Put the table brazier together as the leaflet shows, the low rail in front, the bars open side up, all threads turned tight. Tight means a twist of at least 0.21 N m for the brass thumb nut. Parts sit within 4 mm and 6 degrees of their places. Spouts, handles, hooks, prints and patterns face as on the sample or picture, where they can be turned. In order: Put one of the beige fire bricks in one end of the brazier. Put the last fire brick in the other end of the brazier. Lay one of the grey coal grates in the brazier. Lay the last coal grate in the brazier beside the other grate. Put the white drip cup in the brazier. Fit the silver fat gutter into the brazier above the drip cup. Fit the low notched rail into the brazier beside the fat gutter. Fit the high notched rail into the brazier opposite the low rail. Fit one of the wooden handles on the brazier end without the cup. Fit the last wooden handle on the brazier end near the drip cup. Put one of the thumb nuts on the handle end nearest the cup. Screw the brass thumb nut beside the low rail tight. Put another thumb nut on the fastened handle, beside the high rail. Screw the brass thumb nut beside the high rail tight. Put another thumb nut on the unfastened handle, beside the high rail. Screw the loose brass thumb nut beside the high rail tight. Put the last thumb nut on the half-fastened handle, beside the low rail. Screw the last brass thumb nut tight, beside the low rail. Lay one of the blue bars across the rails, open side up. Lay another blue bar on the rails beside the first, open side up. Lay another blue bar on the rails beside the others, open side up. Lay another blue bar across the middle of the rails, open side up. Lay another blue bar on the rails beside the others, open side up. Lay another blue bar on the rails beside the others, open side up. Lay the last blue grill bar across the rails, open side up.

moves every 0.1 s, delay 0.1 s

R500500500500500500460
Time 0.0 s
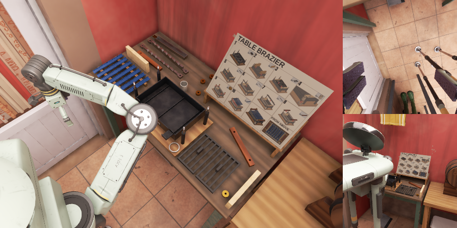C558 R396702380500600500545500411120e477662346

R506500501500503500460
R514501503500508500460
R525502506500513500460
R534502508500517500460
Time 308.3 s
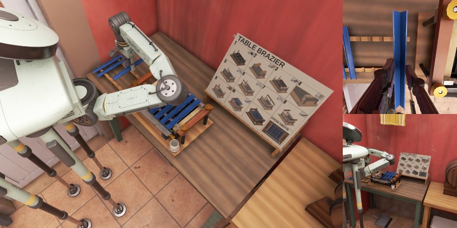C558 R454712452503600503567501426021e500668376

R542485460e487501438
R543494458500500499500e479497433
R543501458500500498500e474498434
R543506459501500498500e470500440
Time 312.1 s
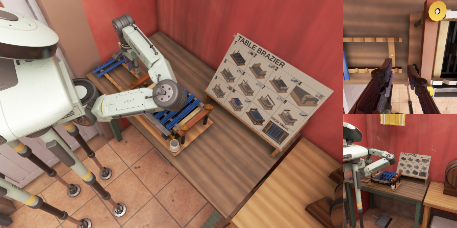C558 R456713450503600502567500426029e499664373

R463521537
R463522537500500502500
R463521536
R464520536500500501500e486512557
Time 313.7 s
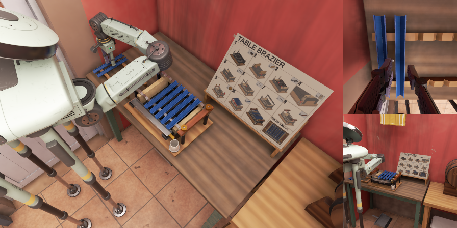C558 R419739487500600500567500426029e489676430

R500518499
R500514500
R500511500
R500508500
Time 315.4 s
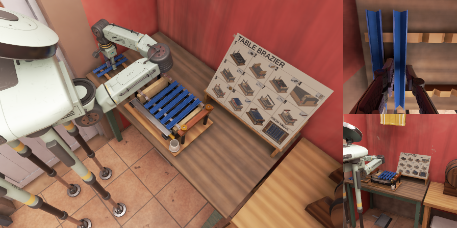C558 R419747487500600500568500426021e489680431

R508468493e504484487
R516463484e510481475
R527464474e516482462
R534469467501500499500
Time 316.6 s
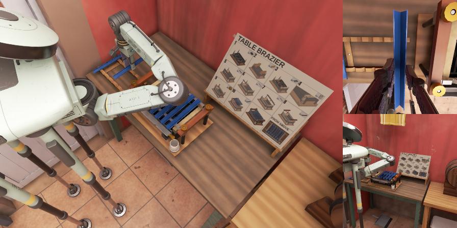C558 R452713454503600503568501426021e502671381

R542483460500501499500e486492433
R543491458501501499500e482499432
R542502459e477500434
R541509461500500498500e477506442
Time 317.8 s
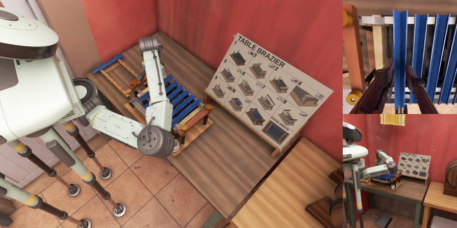C558 R484715423506600505567500426021e487674332

R500500500
R500504500
R500508500
R500510500
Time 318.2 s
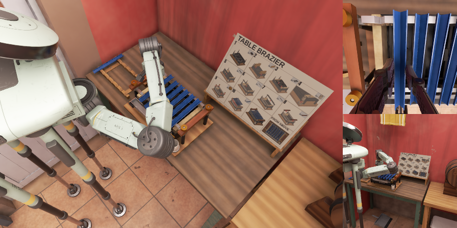C558 R483717423506600505567500426021e487674332

R500508500
R500505500
hold
hold
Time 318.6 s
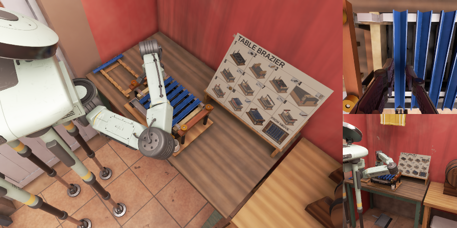C558 R483719423506600505567500426021e487676332

R500500500500500500510
R500500500500500500503
R500495500
R500484500
R496477503500500500504
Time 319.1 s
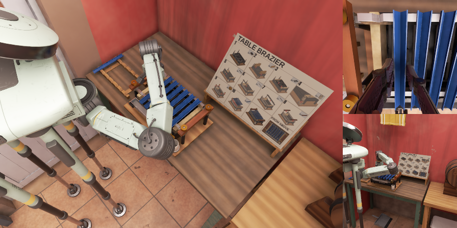C558 R483719423506600505567500426025e487676332

R491475509500500501500
R481483519e505479521
R471492529500500502500e509477531
R464502535e512478539
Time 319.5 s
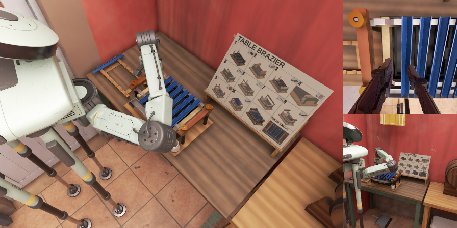C558 R480710427505600506567501426029e488669336

R460505539500500502500e514481547
R460507539500500502500e519495555
R460508540501500502500e518501560
R461510539501500502500e518509562
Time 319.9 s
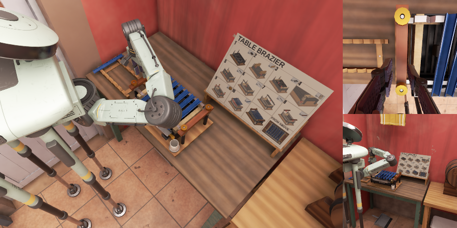C558 R464711442503600505567501426029e494662356

R460513539501499502500e511506562
R461517538501499503500e508512562
R461519538e504514563
R462519538501500502500
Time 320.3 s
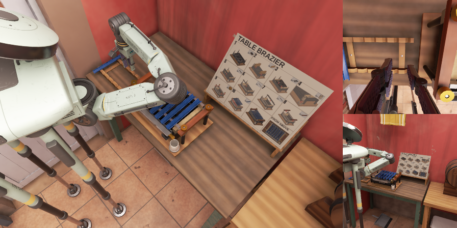C558 R449716458501600505568503427029e499665381

R462519538501500502500
R462518537501500502500
R462519537501500502500
R463519537501500502500e481502550
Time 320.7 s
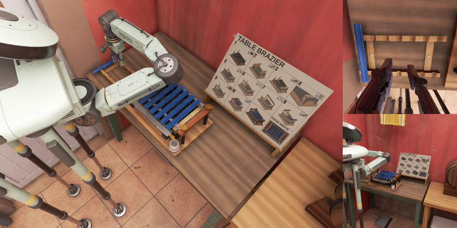C558 R433724474498600505568505427029e497667406

R462519538501500502500e479504549
R465518535501500502500e479507544
R471519529501500502500e482509535
R480519520
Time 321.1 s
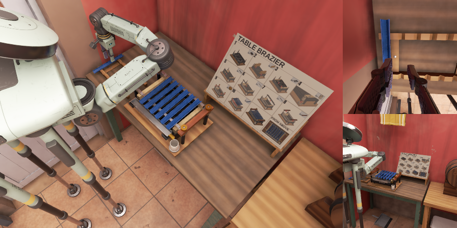C558 R418732489496600505567507426029e489669426

R489519511
R497514505
hold
R501502500
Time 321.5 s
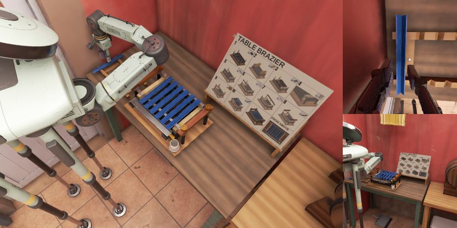C558 R412739494495600506567508426029e485672434

hold
R500500500
R500503500
R500511500
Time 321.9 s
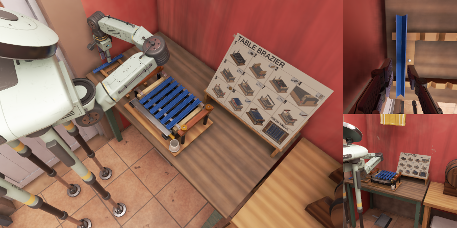C558 R412739494495600506567508426029e485672433

R500516499
R501517500
R500513500
R500510500
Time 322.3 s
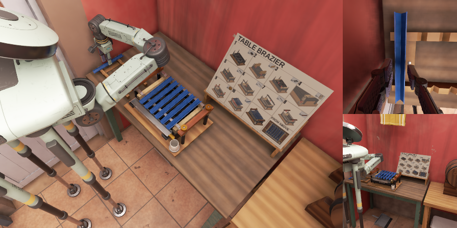C558 R412744494495600506567508426029e486675434

R500506500
hold
hold
R500500500500500500488
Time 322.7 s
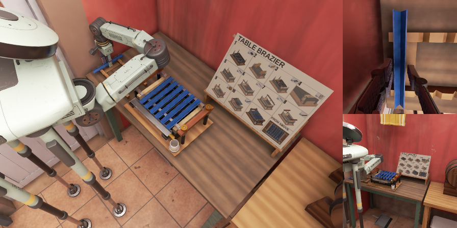C558 R412747494495600506567508426029e486677434

Re500497499
hold
hold
hold
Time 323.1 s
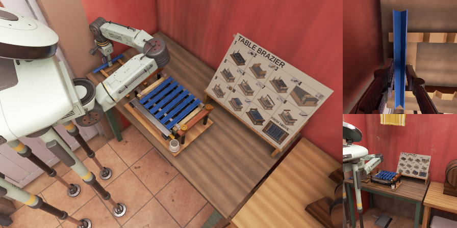C558 R412747494495600506567508426022e486676434

hold
R500500500500500500494
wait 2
R501491499
R503481497
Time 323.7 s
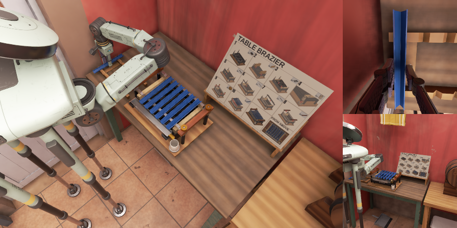C558 R412747494495600506567508426022e486676434

R511472489
R521470480500500499500e513483472
R531469470e518482459
R536472465499500498500
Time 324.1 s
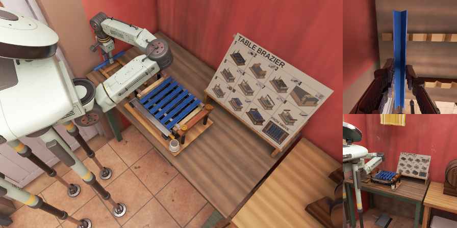C558 R418736488495600507567508426022e489672428

R539473462
R539474462499500498500
R538474463499500498500e514493446
R539474462499500497500
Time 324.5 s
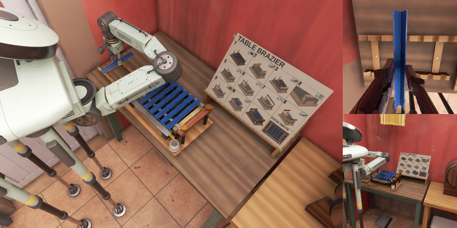C558 R433725473497600507567507427022e497668407

R539473462
R540473461499500498500
R539474462499500498500
R539474462499501497500
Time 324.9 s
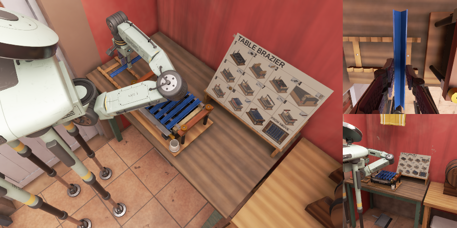C558 R447716459500600507568505427022e501667384

R540476462e496505448
R542481461499500498500e490501443
R542491460499500498500e485500441
R539502462499500497500e481500443
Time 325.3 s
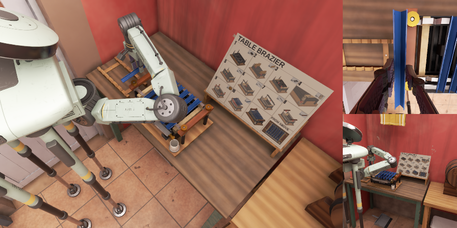C558 R465706442503600506568503426022e499670361

R531513470e482502453
R524521478e487508466
R513521488
R505518496
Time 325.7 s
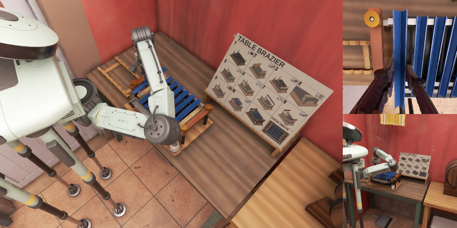C558 R476710431505600506568501426022e492671342

R500510499
R499503500500500499500
hold
hold
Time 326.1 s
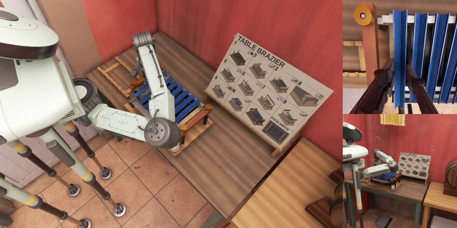C558 R477715429506600506568500426022e492674340

R500505500
R500509500
R500510500
R500507500
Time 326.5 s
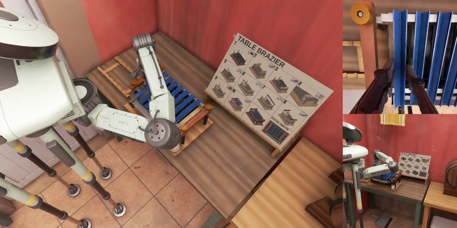C558 R477718429506600506568500426022e492675340

R500504500
hold
hold
R500501500499500500510
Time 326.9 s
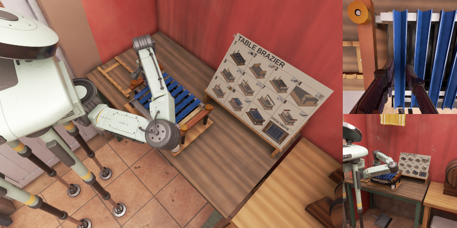C558 R477719430506600506568500426022e492676339

R500501500499500500503
R500496500
R501488500
R501478500500500500525
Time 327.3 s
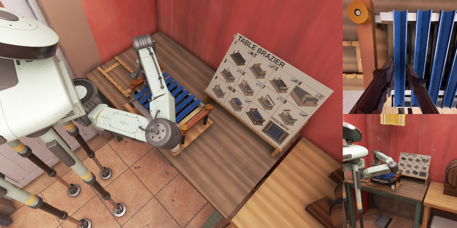C558 R477718430506600505568500426025e492676340

R501468499
R504460496499500501500e494481501
R508456493498500503500
R511456492497500504500
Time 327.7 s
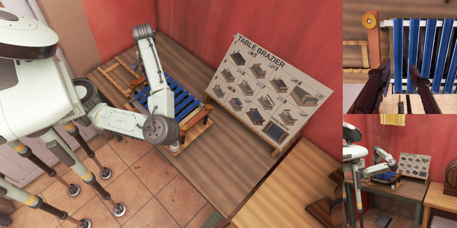C558 R478707429505600505567500426036e491670341

R511461492497500503500
R509467493497500502500
R506477495498500502500
R504486497
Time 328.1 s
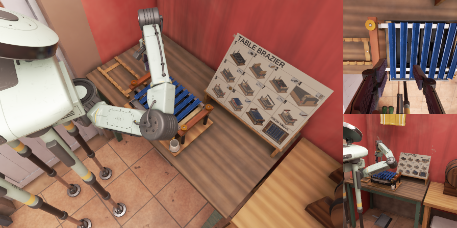C558 R482689425500600501567500426050e489664342

hold
hold
hold
hold
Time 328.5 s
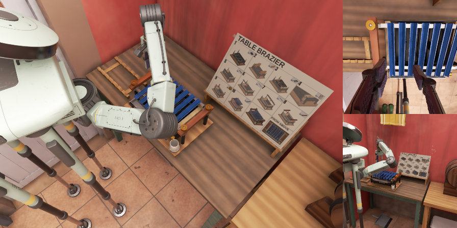C558 R483687425500600501567501426050e489663343

hold
hold
hold
hold
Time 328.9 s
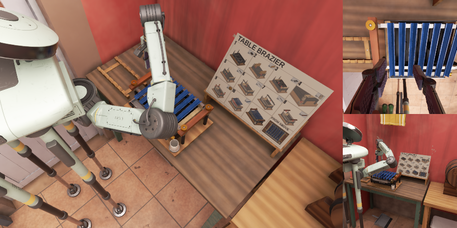C558 R483687425500600500567501426050e489663343

hold
hold
hold
hold
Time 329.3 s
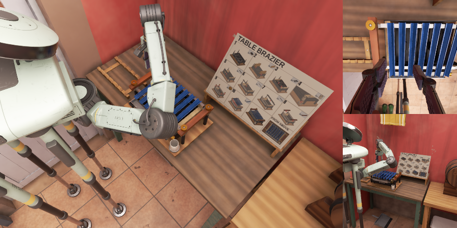C558 R483687425500600500567501426050e489663343

done
